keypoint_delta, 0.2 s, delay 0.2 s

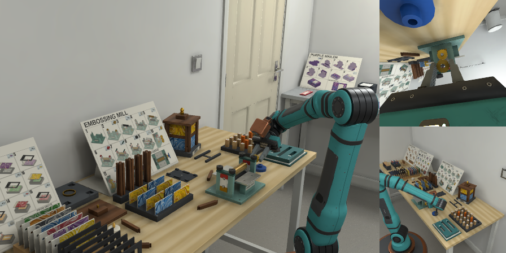R 294 671 1651, -52 48 -71, 81 0 -59, 31. Base. Camera 756, 1 31 95, 100 -2 0

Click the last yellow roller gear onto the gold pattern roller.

R497500497524500482475500517 B500500500
